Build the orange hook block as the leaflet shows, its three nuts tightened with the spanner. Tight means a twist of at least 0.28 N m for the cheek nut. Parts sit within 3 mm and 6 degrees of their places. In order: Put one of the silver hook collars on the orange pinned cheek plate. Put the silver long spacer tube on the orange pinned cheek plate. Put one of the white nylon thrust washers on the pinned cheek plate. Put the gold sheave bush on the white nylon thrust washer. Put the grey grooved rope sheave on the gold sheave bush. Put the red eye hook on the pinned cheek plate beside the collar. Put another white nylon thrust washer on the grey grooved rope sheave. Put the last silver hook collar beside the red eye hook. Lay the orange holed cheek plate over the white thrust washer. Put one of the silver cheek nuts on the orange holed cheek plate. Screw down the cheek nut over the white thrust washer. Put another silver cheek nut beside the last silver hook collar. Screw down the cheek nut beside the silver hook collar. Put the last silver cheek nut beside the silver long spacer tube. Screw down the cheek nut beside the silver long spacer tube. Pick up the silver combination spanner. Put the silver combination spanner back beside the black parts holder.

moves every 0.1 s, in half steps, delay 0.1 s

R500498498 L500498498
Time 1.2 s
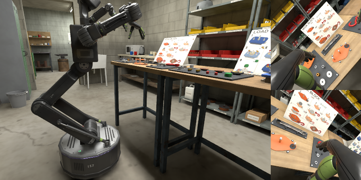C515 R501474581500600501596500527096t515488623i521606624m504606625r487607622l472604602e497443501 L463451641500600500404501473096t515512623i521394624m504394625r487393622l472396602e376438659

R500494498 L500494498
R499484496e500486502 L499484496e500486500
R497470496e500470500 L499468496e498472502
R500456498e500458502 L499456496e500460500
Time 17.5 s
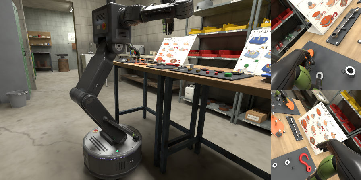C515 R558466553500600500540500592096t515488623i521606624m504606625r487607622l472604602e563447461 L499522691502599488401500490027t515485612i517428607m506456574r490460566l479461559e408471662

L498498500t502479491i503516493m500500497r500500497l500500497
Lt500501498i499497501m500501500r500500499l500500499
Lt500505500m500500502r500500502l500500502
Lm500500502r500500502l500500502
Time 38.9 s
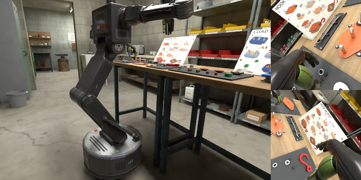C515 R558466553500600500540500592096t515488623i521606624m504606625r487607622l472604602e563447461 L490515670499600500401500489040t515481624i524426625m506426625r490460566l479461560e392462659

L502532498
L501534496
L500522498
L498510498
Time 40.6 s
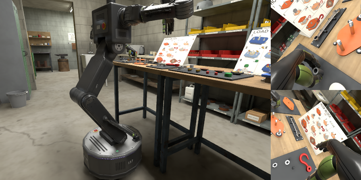C515 R558466553500600500540500592096t515488623i521606624m504606625r487607622l472604602e563447461 L491524670500600500401500489016t515470625i524439625m506438626r490460566l479461560e393464659

Lt500493498i499502499m500503498r500500499
Lt502485496i499503499m500506498r500500497l500500498
Lt502484496i499503498m500506498l501500497
Lt502487496r500500497
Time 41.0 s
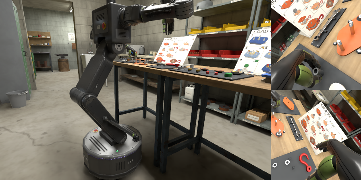C515 R558466553500600500540500592096t515488623i521606624m504606625r487607622l472604602e563447461 L491524670500600500401500489014t515469624i524440625m506439625r490460565l479461559e393464659

Li499505498m499507497r500500497l501499497
Lr500500497
Li499506498r500500497l500500498
Lr500500497l500500498
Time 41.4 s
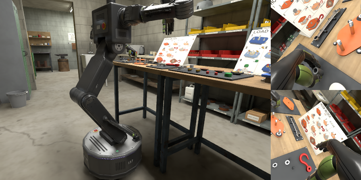C515 R558466553500600500540500592096t515488623i521606624m504606625r487607622l472604602e563447461 L491524670500600500401500489013t516468624i524440625m506439625r490460561l479460555e393464659

hold
Lr500499497l500499498
hold
L500498498
Lt500489497r500499499l500499499
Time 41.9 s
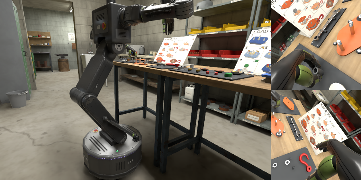C515 R558466553500600500540500592096t515488623i521606624m504606625r487607622l472604602e563447461 L491524670500600500401500489013t516468624i524440625m506440625r490459558l479460553e393464659

hold
hold
L500480498t500488497r499499499l500499499
L499458496
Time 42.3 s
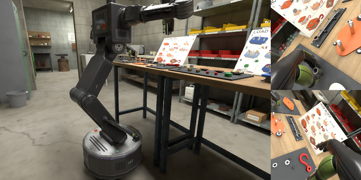C515 R558466553500600500540500592096t515488623i521606624m504606625r487607622l472604602e563447461 L491524670500600500401500489013t515468624i524440625m506440625r490459557l478459552e393464659

L502428488500502500500
L508410473
L520424444502504502500t501486496m500508497r500499500
L530452419502506502500t501485495i498507498
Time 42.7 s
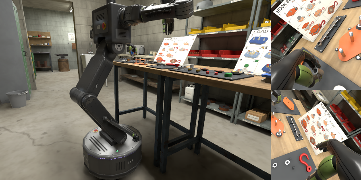C515 R558466553500600500540500592096t515488623i521606624m504606625r487607622l472604602e563447461 L492510667500600500401500489013t515468624i524440625m506440625r490458556l478458551e393461659

L537478406502506502500t501483494m500509496
L537494406502506502500
L528510429
L514518459t501484495i499508497
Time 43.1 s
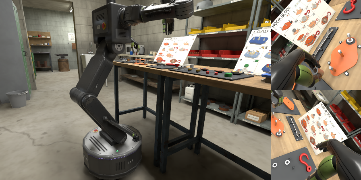C515 R558466553500600500540500592096t515488623i521606624m504606625r487607622l472604602e563447461 L500505649499600502400499494013t515467624i523440625m506440625r490457556l478458551e403465662

L504514483
hold
L498498498
hold
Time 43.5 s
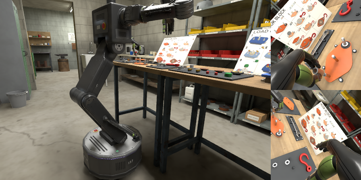C515 R558466553500600500540500592096t515488623i521606624m504606625r487607622l472604602e563447461 L502508643499600502400499494012t515468624i524441625m506440625r490457556l478458551e406468662

L498498498
L496502499500500498500
L493506497499500496500
L492508497499500496500
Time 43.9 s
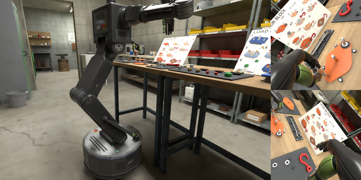C515 R558466553500600500540500592096t515488623i521606624m504606625r487607622l472604602e563447461 L502508643500600502400500494012t515468624i524441625m506440625r490457556l478458551e406468662

L494508499499500496500
L498508500
L500508502e500498500
L502510502e502496502
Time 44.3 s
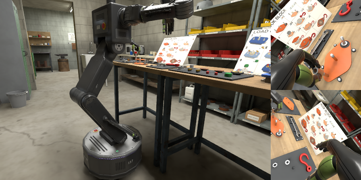C515 R558466553500600500540500592096t515488623i521606624m504606625r487607622l472604602e563447461 L501510643502600501400502494012t515468624i524441625m506440625r490457556l478458551e403468661

L500510500
L498508498
L498508498
L498510498
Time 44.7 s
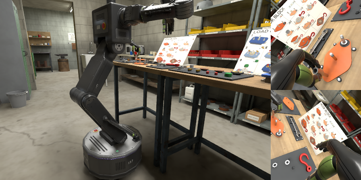C515 R558466553500600500540500592096t515488623i521606624m504606625r487607622l472604602e563447461 L501513643502600501400502494012t515468624i524441625m506440625r490457556l478458551e403468661

L498510498
L498510500
L500508500t501486496i499506498
L500508498t500489497i499505499m500507497
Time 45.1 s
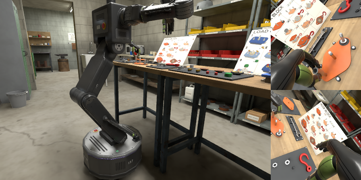C515 R558466553500600500540500592096t515488623i521606624m504606625r487607622l472604602e563447461 L501516643501600501400501494012t515468624i524441625m506440625r490457556l478458551e403469661

L498508498
L498510498
L498510498
L500510498
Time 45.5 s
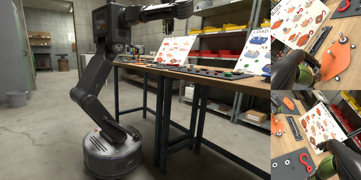C515 R558466553500600500540500592096t515488623i521606624m504606625r487607622l472604602e563447461 L501518643501600501400501494013t515468625i524441625m506440625r490457556l478458551e403470661

L500508498
L498508498
L498510498
L498510500
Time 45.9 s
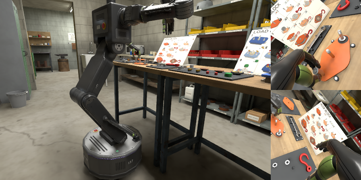C515 R558466553500600500540500592096t515488623i521606624m504606625r487607622l472604602e563447461 L501520643502600501400502494013t515468625i524441625m506440625r490457556l478458551e403471660

L498510500
L498510498
L500508498
L500508500
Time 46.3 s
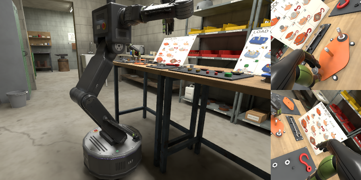C515 R558466553500600500540500592096t515488623i521606624m504606625r487607622l472604602e563447461 L501523643501600501400501494013t515468625i524441625m506440625r490457556l478458551e403472660

L498508500
L498506498
hold
L498498498t502485495i499506497m500508496
hold
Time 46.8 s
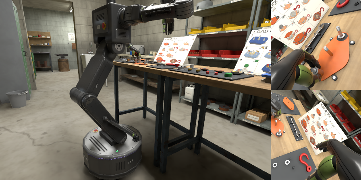C515 R558466553500600500540500592096t515488623i521606624m504606625r487607622l472604602e563447461 L501524643502600501400502494013t515468624i524441625m506440625r490457556l478458551e403472660

hold
hold
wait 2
Lt501491498i499503499m499505498
Lt500499500i500501500m500501500
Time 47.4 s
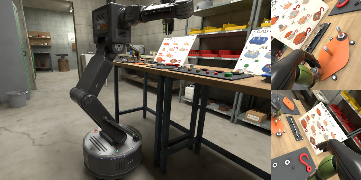C515 R558466553500600500540500592096t515488623i521606624m504606625r487607622l472604602e563447461 L501525643501600501400501494013t515468624i524441625m507440625r490457556l478458551e403472660

Lt500502500i500498500m500498500
Lt500504500i500496500m501496500
Lt500507500i500492500m500492500r500501501l500501501
Li500493500m500492500r500500503l500500503
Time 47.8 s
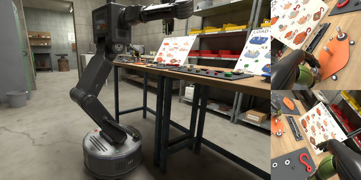C515 R558466553500600500540500592096t515488623i521606624m504606625r487607622l472604602e563447461 L501524643501600501400501494017t515470625i524439625m507438625r490457556l478458551e403472660

Lt500504500m500495500r500501504l500501504
Lt500501500r500503505l501502506
L498490498i500499501r500502506
L498468498l501501502
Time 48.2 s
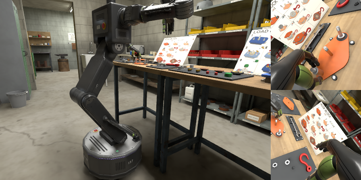C515 R558466553500600500540500592096t515488623i521606624m504606625r487607622l472604602e563447461 L501525643501600501400501494030t515476625i524432625m507430625r490459560l478459555e403472660

L494444503r500499503l500500502
L484420513r500500502
L463418526498498502500t500509500i499491500m499491500
L438442544499496504500t500515500i499484500m499485500
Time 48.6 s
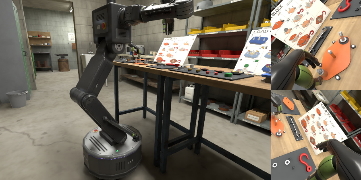C515 R558466553500600500540500592096t515488623i521606624m504606625r487607622l472604602e563447461 L500514644502600501400502494030t515476625i524431626m507430625r490460565l478460559e401468661

L421474554499496504500l501501501
L414496561496496503500
L419514556496496503500
L440536543498496502500
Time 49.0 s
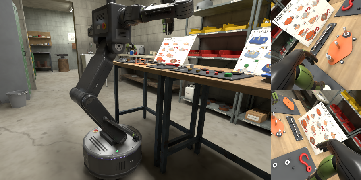C515 R558466553500600500540500592096t515488623i521606624m504606625r487607622l472604602e563447461 L485506655499600500400499491059t515490625i523416626m506416625r490460566l479461560e386455656

L461552526
L483552511
L494538503
L500518498
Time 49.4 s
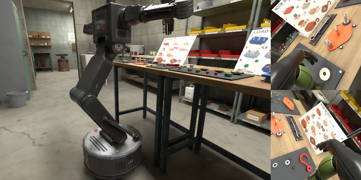C515 R558466553500600500540500592096t515488623i521606624m504606625r487607622l472604602e563447461 L475516662498600499401498489060t515491625i523415626m506415625r490460566l479461560e379451652

hold
hold
hold
L500510498
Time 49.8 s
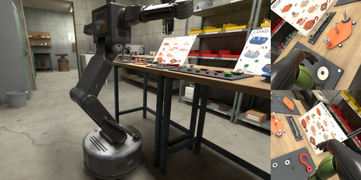C515 R558466553500600500540500592096t515488623i521606624m504606625r487607622l472604602e563447461 L475518662498600499401498489060t515491625i523415626m506415625r490460566l479461560e380452653

L500522498
L499532496
L501534496
L500526498
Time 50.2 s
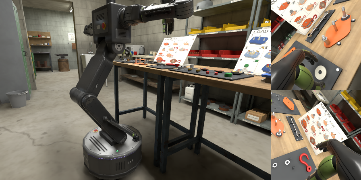C515 R558466553500600500540500592096t515488623i521606624m504606625r487607622l472604602e563447461 L475524661498600499401498490060t515491625i523415626m506415625r490460566l479461560e380453653

L498512500
L500504498
L500500498
hold
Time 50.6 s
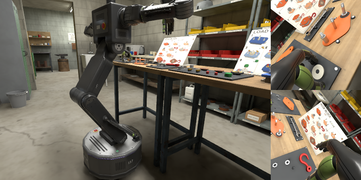C515 R558466553500600500540500592096t515488623i521606624m504606625r487607622l472604602e563447461 L475527661498600499401498489060t515491625i523415626m506415625r490460566l479461560e381455654

Lt500494500i500504500m500505500
hold
Lt500494500
Lt500496500i500504500m500505500
Lt500496500i500505500m500505500
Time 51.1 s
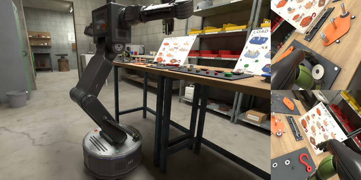C515 R558466553500600500540500592096t515488623i521606624m504606625r487607622l472604602e563447461 L475527662498600499401498490051t515485625i523419626m506420625r490460566l479461560e381455654

Lt500496500m500505500
Lt500496500i500506500m500505500
Lt500496500i500506500m500505500
Lt500495500i500506500m500502500
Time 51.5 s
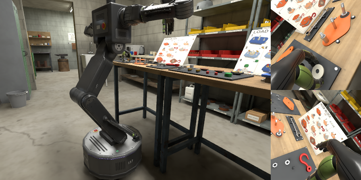C515 R558466553500600500540500592096t515488623i521606624m504606625r487607622l472604602e563447461 L475527662498600499401498490041t515481625i523424626m506426625r490460566l479461560e381455654

Lt500500499m500499500
Lt500495499i500503499m500502499l500500499
Lt501491498i500504499m500505499r500500498l500500498
Lt501488498i500505499r500500497l501500497
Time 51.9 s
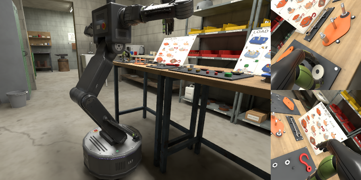C515 R558466553500600500540500592096t515488623i521606624m504606625r487607622l472604602e563447461 L475527662498600499401498490039t515482624i523428626m506426625r490460566l479461560e381455654

Lt501491499i500504499m500503499
Lt501491499m500504499r500500497l501499497
Li499505499r500500497
Ll500500498
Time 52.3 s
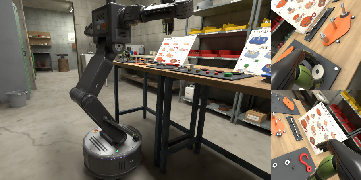C515 R558466553500600500540500592096t515488623i521606624m504606625r487607622l472604602e563447461 L475527662498600499401498490038t515480624i524428625m506427625r490460563l479461557e381455654

L500494498r500500497l500500498
L500482498t501490498l500500498
L500462498r500499497l500499498
L501434496m500505499l500499498
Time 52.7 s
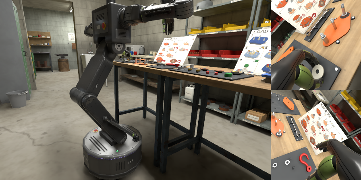C515 R558466553500600500540500592096t515488623i521606624m504606625r487607622l472604602e563447461 L475525661498600499401498490038t515480624i524428625m506427625r490460559l479460554e381454653

L507414491i499506499r500499498
L526418472r500499499l500499499
L546438453500502502500t501489498r500499499l500499499
L562464440t501488498
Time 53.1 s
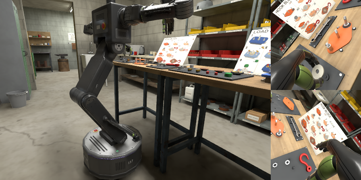C515 R558466553500600500540500592096t515488623i521606624m504606625r487607622l472604602e563447461 L478510659499600499401498489037t515480624i523428625m506428625r490459557l478459552e380452653

L569486435502502500500r499499499e576550533
L573496431502504500500m500506498r499499499e588546534
L572498429500504500500e597548528
L570498429
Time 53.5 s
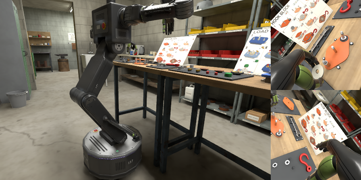C515 R558466553500600500540500592096t515488623i521606624m504606625r487607622l472604602e563447461 L493506646498600500400498492037t515480624i523428625m506427625r490458556l478459551e396462660

L569500431500502498500
L562512440
L548524453
L526532470
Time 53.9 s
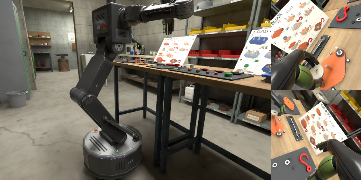C515 R558466553500600500540500592096t515488623i521606624m504606625r487607622l472604602e563447461 L508507631498600500400498493037t515480624i523428625m506428625r490458556l478459551e417472663

L510532486
L500520498
hold
hold
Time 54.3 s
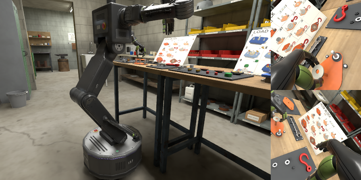C515 R558466553500600500540500592096t515488623i521606624m504606625r487607622l472604602e563447461 L512513627498600500400498493037t515480624i523428625m506428625r490458556l478459551e422476662

hold
L498500498
L495502497502502500500
L493504495
L495506497502500502500
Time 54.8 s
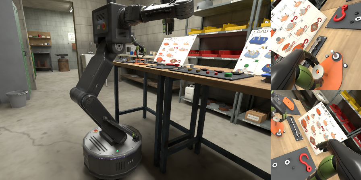C515 R558466553500600500540500592096t515488623i521606624m504606625r487607622l472604602e563447461 L512514627498600500400498494037t515480624i523428625m506428625r490458556l478459551e422477662

L498508500
L500510502
L500510502
L500510500
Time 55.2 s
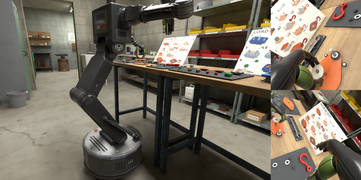C515 R558466553500600500540500592096t515488623i521606624m504606625r487607622l472604602e563447461 L511516627497600501400497494037t515480624i523428625m506428625r490458556l478459551e422477661

L498508500
L498508500
L498508500
L498510498
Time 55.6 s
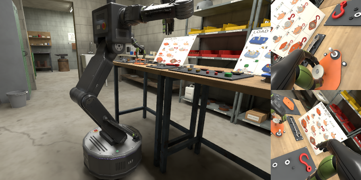C515 R558466553500600500540500592096t515488623i521606624m504606625r487607622l472604602e563447461 L512518628497600501400497494037t515480624i523428625m506428625r490458556l478459551e422478661

L498510498
L498510500
L498510500
L498510498
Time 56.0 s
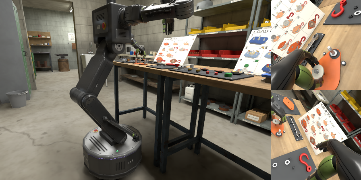C515 R558466553500600500540500592096t515488623i521606624m504606625r487607622l472604602e563447461 L512521628497600501400497494037t515480624i523428625m506428625r490458556l478459551e421479660

L498510498
L498510500
L498510500
L498510498
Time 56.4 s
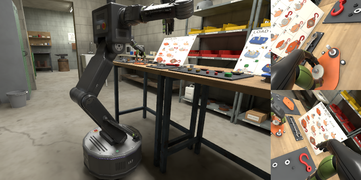C515 R558466553500600500540500592096t515488623i521606624m504606625r487607622l472604602e563447461 L512523628497600501400497494037t515480624i523428625m506428625r490458556l478459551e421481660

L498510498
L498508500
L498508500
L498510500
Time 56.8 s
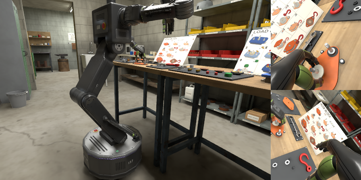C515 R558466553500600500540500592096t515488623i521606624m504606625r487607622l472604602e563447461 L511526628497600501400497494037t515480624i523428625m506428625r490458556l478459551e421482659

L498510498
L498508498
hold
L498500500
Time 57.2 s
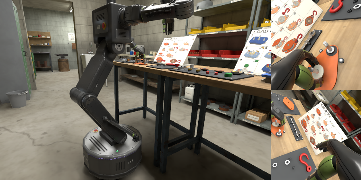C515 R558466553500600500540500592096t515488623i521606624m504606625r487607622l472604602e563447461 L511528628497600501400497494037t515480624i523428625m506428625r490458556l478459551e420483659

hold
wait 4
L498498502
hold
hold
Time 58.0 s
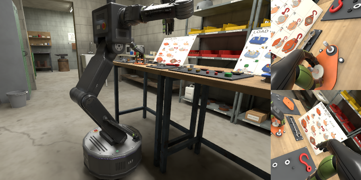C515 R558466553500600500540500592096t515488623i521606624m504606625r487607622l472604602e563447461 L511528628497600501400497494037t515480624i523428625m506428625r490458556l478459551e420483659

hold
Lt500493499i500504499m500503499
Lt500499500i500501500m500501500
Lt500502500i500498500m500498500
Lt500504500i500496500m500496500
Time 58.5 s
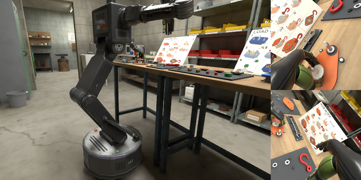C515 R558466553500600500540500592096t515488623i521606624m504606625r487607622l472604602e563447461 L511528628497600501400497494039t515481624i524428625m506427625r490458556l478459551e420482659

Lt500505500i500493500m500494500r500501501l500501501
Li500493500m500495500r501503503l500501504
Lt500502500i500496500r500501506l500501503
Lr500501505l501502505
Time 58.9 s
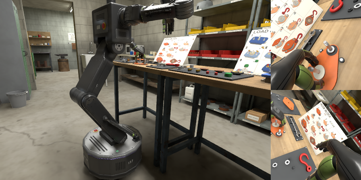C515 R558466553500600500540500592096t515488623i521606624m504606625r487607622l472604602e563447461 L511528628497600502400497494050t515486624i524421625m506421625r490460558l478460553e420482659

L498492498r500500504l501500503
L498472498l500499503
L496448501r500500502l500500502
L495424505500504500500r500500502l500500502
